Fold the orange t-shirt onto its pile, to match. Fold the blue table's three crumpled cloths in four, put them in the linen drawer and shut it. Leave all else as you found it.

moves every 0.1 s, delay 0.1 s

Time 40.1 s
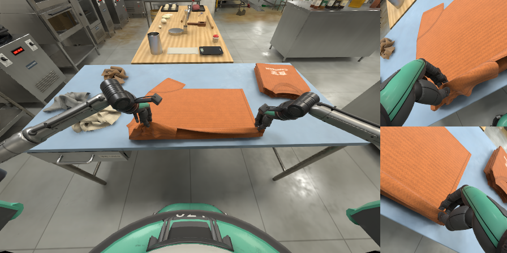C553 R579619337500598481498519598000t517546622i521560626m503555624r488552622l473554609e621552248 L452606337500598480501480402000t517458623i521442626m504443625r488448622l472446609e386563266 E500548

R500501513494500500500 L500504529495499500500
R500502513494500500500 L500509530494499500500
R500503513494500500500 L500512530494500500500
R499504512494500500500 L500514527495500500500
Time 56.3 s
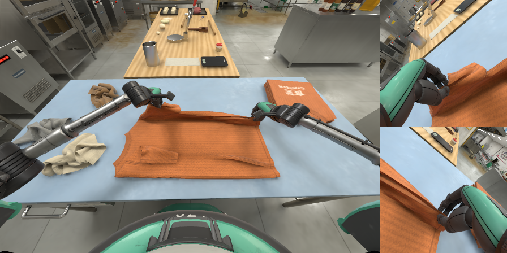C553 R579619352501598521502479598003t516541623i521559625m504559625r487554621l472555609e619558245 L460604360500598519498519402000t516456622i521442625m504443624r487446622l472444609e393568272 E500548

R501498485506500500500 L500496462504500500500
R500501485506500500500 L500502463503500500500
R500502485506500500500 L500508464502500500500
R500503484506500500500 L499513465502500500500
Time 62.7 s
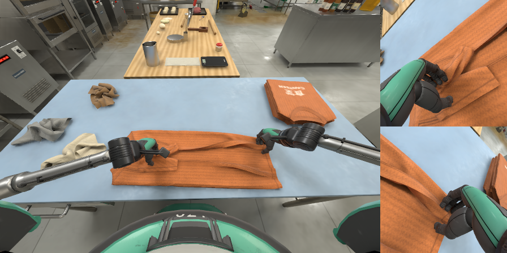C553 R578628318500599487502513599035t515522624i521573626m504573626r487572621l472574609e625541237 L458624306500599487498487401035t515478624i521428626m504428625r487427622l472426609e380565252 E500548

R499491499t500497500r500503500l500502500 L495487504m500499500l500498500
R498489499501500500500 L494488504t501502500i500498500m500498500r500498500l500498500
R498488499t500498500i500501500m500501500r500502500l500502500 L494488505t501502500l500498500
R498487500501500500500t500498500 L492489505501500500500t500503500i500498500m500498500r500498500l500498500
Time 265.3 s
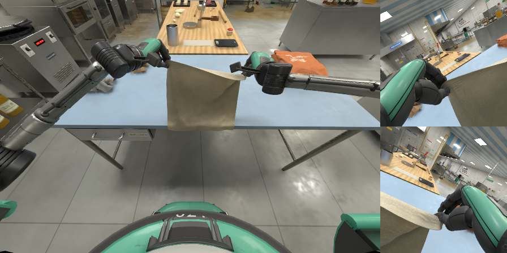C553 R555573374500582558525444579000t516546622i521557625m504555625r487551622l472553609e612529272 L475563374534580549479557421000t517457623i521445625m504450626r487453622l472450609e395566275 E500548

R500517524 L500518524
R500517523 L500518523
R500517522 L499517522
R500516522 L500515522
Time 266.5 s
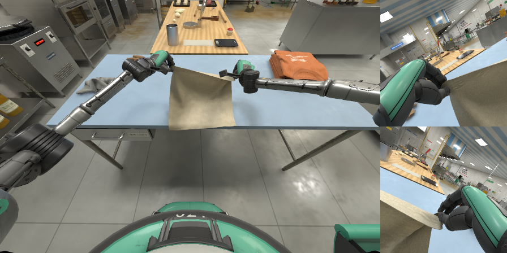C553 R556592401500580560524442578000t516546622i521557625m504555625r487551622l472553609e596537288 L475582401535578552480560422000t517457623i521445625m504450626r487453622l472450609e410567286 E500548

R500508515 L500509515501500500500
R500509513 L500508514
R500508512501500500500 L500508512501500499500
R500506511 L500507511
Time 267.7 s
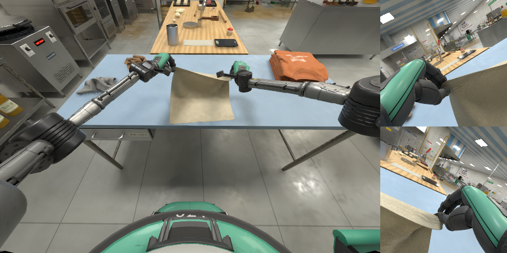C553 R556598409500580560524442577000t516546622i521557625m504555625r487551622l472553609e588542292 L476587410535577553481561424000t517457623i521445625m504450626r487453622l472450609e416565290 E500548

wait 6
R500500499 L500500498
R500501498 L500500496
R499502496 L499501494
R498502494 L498502491501500500500
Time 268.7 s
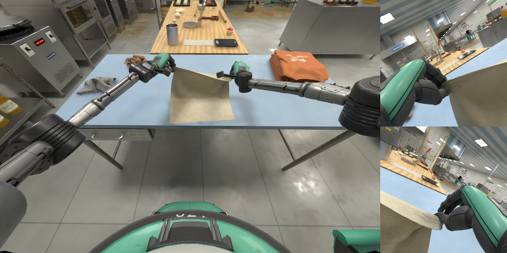C553 R555598409500580560524442577000t516546622i521557625m504555625r487551622l472553609e589542292 L475588409535577553481562424000t517457623i521445625m504450626r487453622l472450609e415566289 E500548

R498503492 L498504488
R498504491499500500500 L498505485
R498506490 L498505483501500499500
R498507489498500500500e504498498 L498507481
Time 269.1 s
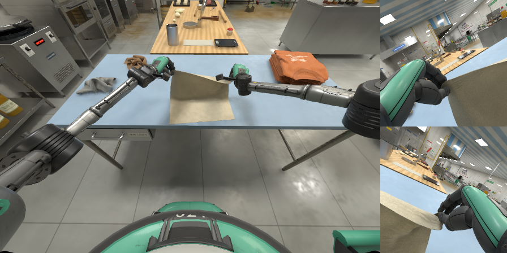C553 R555600405500580560524442578000t516546622i521557625m504555625r487551622l472553609e591543291 L474590403535576554481563424000t517457623i521445625m504450626r487453622l472450609e412571284 E500548

R498508488e504498497 L498509480501501500500
R499508487499500501500 L499510479502501500500
R500509485499500501500 L499511478502500499500
R500510485498500500500 L500514477502500499500
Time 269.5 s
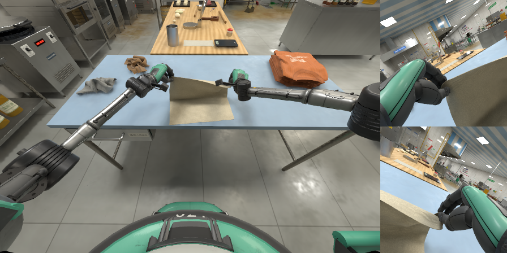C553 R554604400499581558525444579000t516546622i521557625m504555625r487551622l472553609e593543289 L474595394536575556481565426000t517457623i521445625m504450626r487453622l472450609e409579276 E500548

R500510485 L500514477503500499500
R500511485499500500500 L501516477503500499500
R501511484 L501518477503500499500
R502511484499500501500 L501519478503500499500
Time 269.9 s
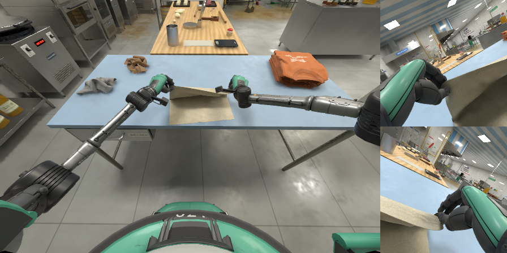C553 R554609393500582557525445580000t516546622i521557625m504555625r487551622l472553609e596545287 L474601385537572559482568429000t517457623i521445625m504450626r487453622l472450609e409587266 E500548

R501512483e506501496 L502520478503500499500
R501511484499500500500 L502519477503500499500
R501511484498500500500 L501519477503500499500
R501510483 L501517477504500499500
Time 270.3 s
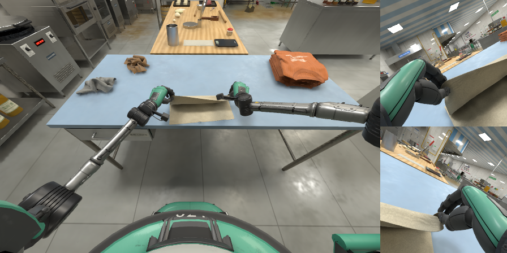C553 R554614386499583555525447581000t516546622i521557625m504555625r487551622l472553609e599546284 L474609375538569562483571432000t517457623i521445625m504450626r487453622l472450609e412594254 E500548

R502510483 L501517477504500499500
R501509484499500500500 L501516478503500500500
R501509485 L501515479503500500500
R501508486499500500500 L501513480503500499500
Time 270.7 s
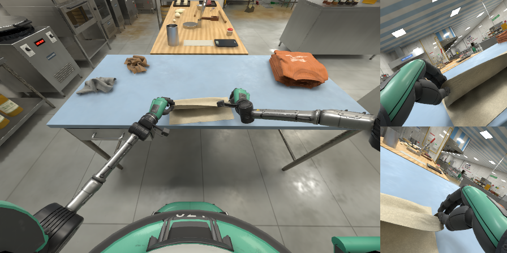C553 R555617380499584554525448581000t516546622i521557625m504555625r487551622l472553609e601547282 L475615367538566565483574435000t517457623i521445625m504450626r487453622l472450609e414598246 E500548

R500508487 L501513481503500499500
R501506488499500501500 L501511483503500499500
R501505489e503498497 L501510485502500499500
R501504490499500500500 L501508487502500499500
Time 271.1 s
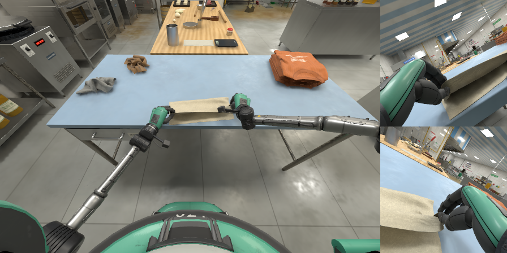C553 R555621374498585553526449582000t516546622i521557625m504555625r487551622l472553609e603548279 L475621359539562568484577439000t517457623i521445625m504450626r487453622l472450609e418601235 E500548

R500504492 L500507489
R500504494499500500500 L500507490501500500500
R500502496 L500504494
R501501497 L500502496501500500500
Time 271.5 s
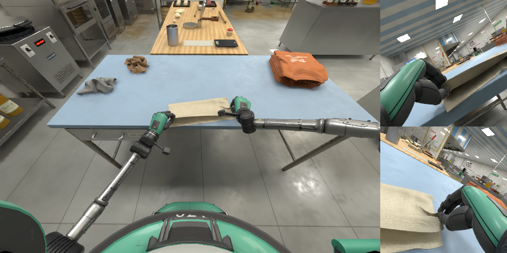C553 R555622371498585552526450583000t516546622i521557625m504555625r487551622l472553609e604548279 L475624355539561569485578440000t517457623i521445625m504450626r487453622l472450609e420602231 E500548

hold
L500500499
hold
L500500500
Lt500487495
Rt500505498i500493498m500498499r500501500l500501500 Lt500491497i500506498m500503498r500498500l500498500
Rt500496501i500498499m500502500r500505500l500505500 L500499500t499500500i500501500m500497499r500493500l500495500
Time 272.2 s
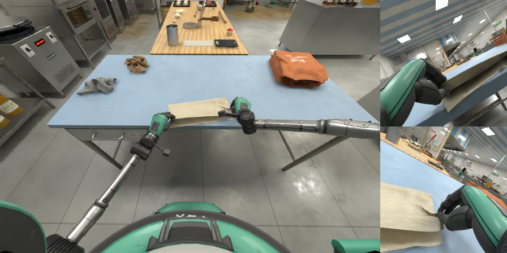C553 R555623371498585552526450583000t516546622i521557625m504555625r487551622l472553609e604548278 L475624354539560570485579440000t517457623i521445625m504450626r487453622l472450609e420602230 E500548

Rt499490502i500501500m500504500r500507500l500506500 L500499499t498507501i500498501m500492500r500493500l501493500
Rt499489503i500501500m500504501r500506500l500506500 L499498499t498506501m500493500r500492500l500492500
R501500499t500488502i500504500m500505501r500506500l500506500 L499499498t499509501i500495500m500492500r500492500
R502499499t500495500i500503500 L499499498t500504500i500498500m500497500r500495500l500495500
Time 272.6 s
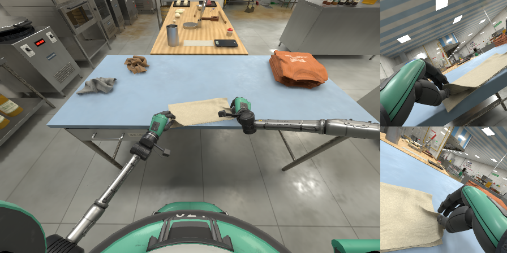C553 R555622371498585552526450583007t515536624i521558625m504558625r487558621l472560609e604548278 L475624354539560570485579440006t515463624i521443626m504443625r487444622l472442609e420602230 E500548

R502499499t500495500i500505500m500505500r500505500l500506500 L499499498t500506500i500494500m500494500r500493500l500493500
R502499499t500499500i500502500m500502500r500502500l500503500 L499499497t500502500i500498500m500498500r500497500l500496500
R502500499t500495500i500506500m500505500r500505500l500506500 L499499497t500506500i500494500m500494500r500494500l500493500
R503500499t500498500i500502500m500502500r500502500l500502500 L498498496t500502500i500498500m500498500r500498500l500497500
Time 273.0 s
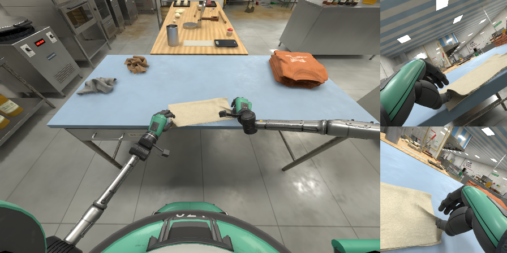C553 R556622370498585552526450583017t515531624i521562625m504563625r487563621l472566609e605548278 L475624353539560570485579440016t515469624i521438625m504437625r487437622l472436609e419601229 E500548

R505499499t500495500i500505500m500505500r500505500l500504500 L497498495t500505500i500495500m500495500r500495500l500495500
R507499498t500498500i500502500m500502500r500502500l500502500 L496499494t500502500i500498500m500498500r500498500l500498500
R510498497t500496500i500504500m500504500r500504500l500504500 L494499492t500504500i500496500m500496500r500496500l500496500
R513498497i500502500m500502500r500502500l500502500 L492498490i500498500m500498500r500498500l500498500
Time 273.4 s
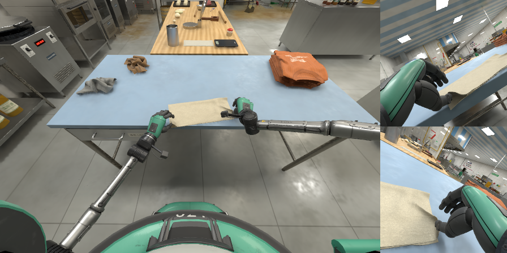C553 R559622370498585552526450583026t515527624i521567625m504567625r487568621l472570609e607548276 L473623351539560570485579440025t515473624i521433625m504433625r487432622l472431609e418601226 E500548

R514498497t500497500i500503500m500503500r500503500l500503500 L490498489t500504500i500497500m500497500r500497500l500497500
R514498497t500498500 L489499489
R513497496t500497500i500502500m500502500r500502500l500503500 L489498488t500503500i500497500m500497500r500497500l500497500
R512496496499499500500i500502500m500502500r500502500 L489498488
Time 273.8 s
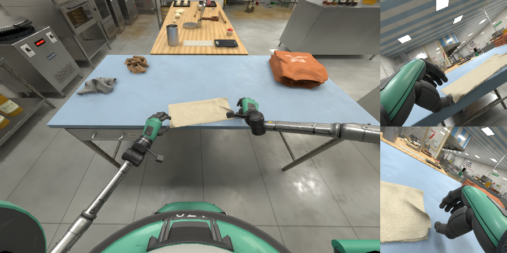C553 R564621368498585552526450583032t515524624i521570625m504571625r487571621l472573609e610547272 L469623346539560570485579440032t515477624i521430625m504430625r487429622l472427609e414599221 E500548

R510494497497495499500t500497500i500502500m500502500r500502500l500502500 L489497488t500502500i500498500m500498500r500498500l500497500
R509492497496490498500i500502500m500502500r500502500l500502500e511486489 L489497489t500503500i500498500m500498500r500498500
R508489497495488498500t500498500i500502500m500502500r500502500 L489495489i500498500r500498500l500498500
R508486497494488498500t500498500i500502500m500502500r500503500l500502500 L489494489t501503500i500498500m500498500r500498500l500498500
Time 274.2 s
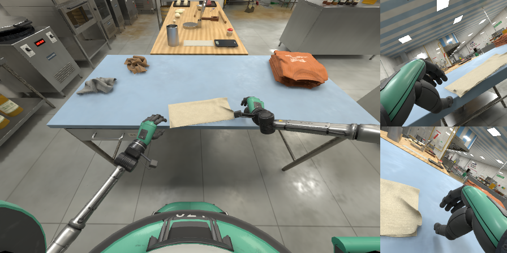C553 R568619367496587549519452586037t515521624i521573625m504573625r487573622l472575609e613543269 L465621342539560570484579440037t514479624i521427626m504427625r487427622l472425609e411597218 E500548

R507483497494488498500i500502500m500502500 L490493489i500498500r500498500
R506483496495488498500t500498500i500502500m500502500r500502500l501502500 L489493489t500502500i500498500m500498500r500498500l501498500
R504482497495489499500 L490492490
R504483497495490499500t501498500i500502500m500502500r500501500l500502500 L490492491t500502500i500498500m500498500r500498500l500498500
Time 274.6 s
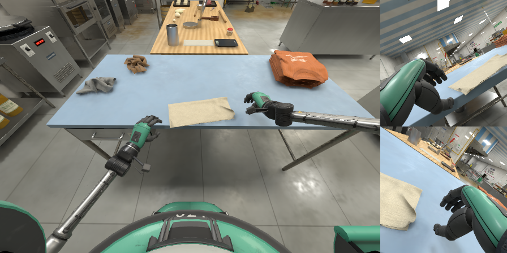C553 R571612365490591540500460592042t514519624i521575625m504576626r487576622l472578609e618535262 L459618336539560570485579440043t515482624i521425626m504425625r487424622l472422609e406593212 E500548

R503483498496491499500 L491493491t500501500r500499500
R503485498497493499500 L491494492
R502491499498496499500t500499500 L495496495
hold
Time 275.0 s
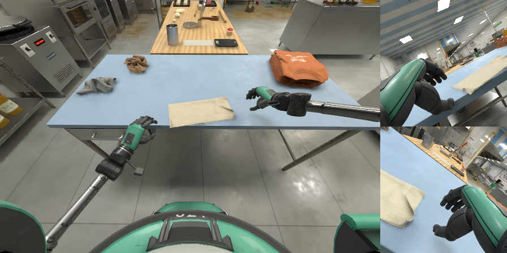C553 R572605364487593533488465593045t515517624i521577625m504577626r487577622l472579609e619530260 L456615333539560570485579440045t515483624i521423626m504423625r487423622l472421609e403590208 E500548

R500500500
hold
hold
hold
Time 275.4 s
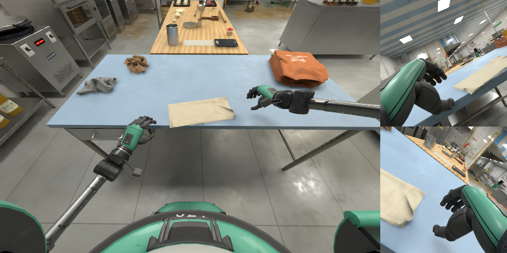C553 R572605364487594533488466593045t515517624i521577625m504577626r487577622l472579609e619530260 L456615333539560570485579440045t515483624i521423626m504423625r487423622l472421609e403590208 E500548

L497500499
L494501497501499500500i500501500
L489502494501498500500
L484503492501497500500t500499500r500501500l500501500
L478504490502496501500m500501500
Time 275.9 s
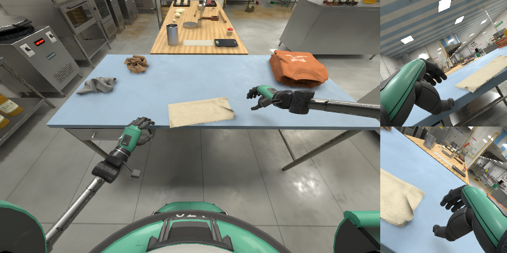C553 R572605364487594533488466593045t515517624i521577625m504577626r487577622l472579609e619530260 L453616331538560571485579441045t515483624i521424626m504423625r487423622l472421609e403589206 E500548

L474506489503495501500i500501500m500500501
L471507488504494501500m500501500e513498481
L469509488504493501500r500501500l500501500
L466512488503493502500t500499500m500502500
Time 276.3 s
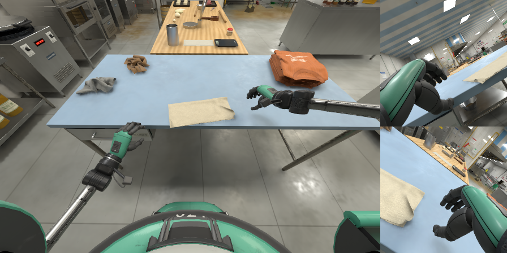C553 R572605364487594533488466593045t515517624i521577625m504577626r487577622l472579609e619530260 L442618327532557576489582443044t515482624i521424626m504423626r487424622l472421609e406588199 E500548

L464512490504492502500i500501500m500502500r500501500l500501500
L463513494504492502500t500496500i500503500m500501500
L463515496504492501500t500499500i500501500m500501500r500501500l500501500
L462516499504493501500t500497500i500502500m500502500
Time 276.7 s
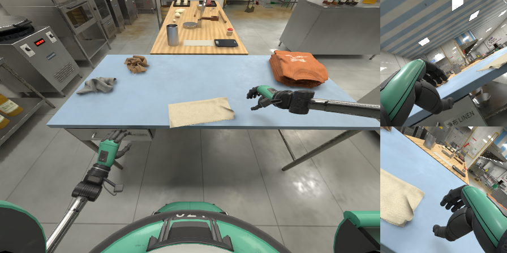C553 R572605364487594533488466593045t515517624i521577625m504577626r487577622l472579609e619530260 L425624323521553582493585447039t515480624i521427626m504425625r487425622l472423609e412588194 E500548

L463517500504493501500t500501500i500501500m500501500r500501500l500501500
L463518502504494502500t500500501i500500499
L465520503503494502500t499500500i500499500r500501500l500501500
L467520504503494501500t500499500i500499500
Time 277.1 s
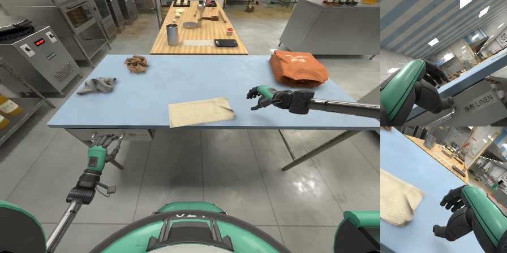C553 R572605364487594533488466593045t515517624i521577625m504577626r487577622l472579609e619530260 L408631324512548587496588452038t515480625i521427625m504427625r487426622l472423609e413591199 E500548

L470519504503494501500r500501500
L473518505503495501500i500501500m500501500l501501500
L476517505502496501500
L480515505501497501500
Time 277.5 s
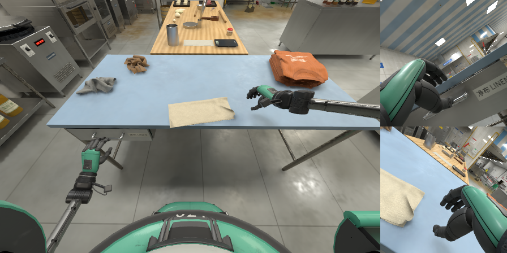C553 R572605364487594533488466593045t515517624i521577625m504577626r487577622l472579609e619530260 L396639326505544590499590456038t515479624i521427625m504427625r487427622l472424609e413595208 E500548

L483512505501497501500t500499500
L488509504
L493505503501498500500
L497502501
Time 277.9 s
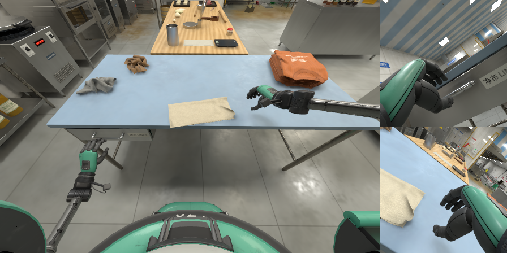C553 R572605364487594533488466593045t515517624i521577625m504577626r487577622l472579609e619530260 L389644327502542591499591458037t515479624i521427625m504428625r487427622l473425609e413597213 E500548

hold
hold
L500500500
hold
L500501502
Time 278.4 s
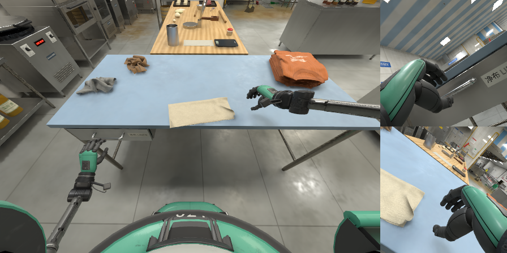C553 R572605364487594533488466593045t515517624i521577625m504577626r487577622l472579609e619530260 L389644328501542591500591458036t515479624i521427625m504428625r487427622l473425609e413597213 E500548

L500501504r500501500l500501500
L500502507i500501500m500501500
L500504510t500499500i500502500m500502500r500502500l500502500
L501505512t500495499m500501500
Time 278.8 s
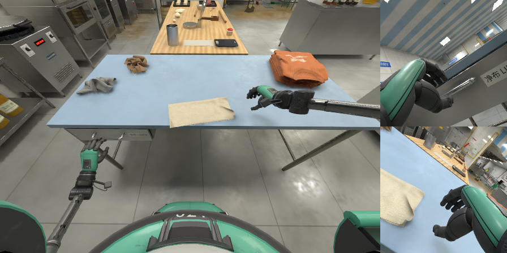C553 R572605364487594533488466593045t515517624i521577625m504577626r487577622l472579609e619530260 L389645331501542591500591458035t515478624i521428625m504428625r487428622l473426609e413598217 E500548

L500506514t500498500i500502500m500502500r500502500
L500507515t500497500l500501500
L500507516t500500501i500502500r500501500l500502500
L500507515t500497500m500501500r500501500
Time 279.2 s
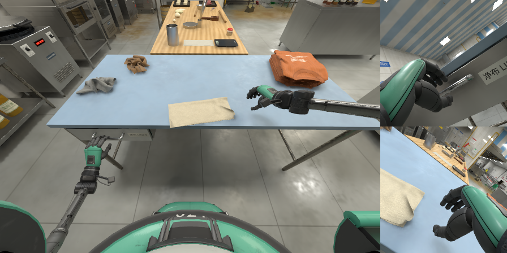C553 R572605364487594533488466593045t515517624i521577625m504577626r487577622l472579609e619530260 L389648336501542591500591458030t515475624i521430625m504430625r487430622l473427609e413599222 E500548

L500506514t500499500i500499500r500501500
L500505513t500500499i500501500m500501500
L500504511t500501500i500501500
L500503508i500501500
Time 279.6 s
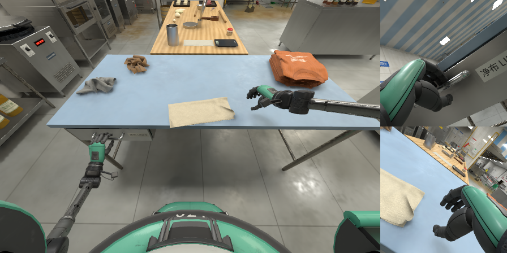C553 R572605364487594533488466593045t515517624i521577625m504577626r487577622l472579609e619530260 L389650342501542591500591458028t515474624i521431625m504431625r487431622l473429609e413599231 E500548

L500502505
hold
L500501501
Lt500497500i500502500m500503500r500503500l500502500
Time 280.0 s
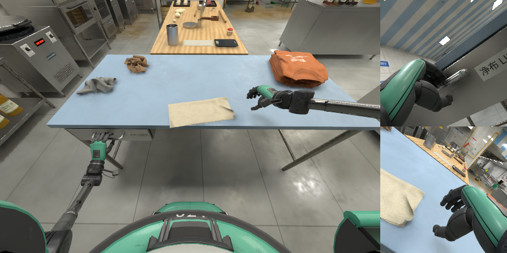C553 R572605364487594533488466593045t515517624i521577625m504577626r487577622l472579609e619530260 L389651344501542591500591458029t515475624i521432625m504431625r487431622l473429609e414599234 E500548

Lt500495500i500505500m500505500r500505500l500505500
Lt500495500m500505500r500505500
Lt500495500i500505500m500505500r500505500l500505500
Lt500496500i500505500m500505500r500505500l500505500
